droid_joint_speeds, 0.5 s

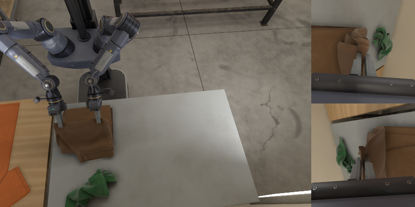R joints -2 44 21 98 -101 36 0, 623 -84 960, 69 2 -72, -72 -2 -69, 8. L joints 6 45 29 100 -104 41 -1, 620 109 961, 69 1 -72, 72 1 69, 7. Torso joints 524. Base. Camera 1058 318 1998, -44 9 -89, 12 99 4

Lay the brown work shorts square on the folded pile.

[0.03, 0.02, -0.01, 0.33, -0.58, 0.12, 0.63, 0.95, 0.03, 0.02, -0.03, 0.33, -0.49, 0.12, 0.56, 0.94, 0.000, 0.000, 0.000, 0.000]
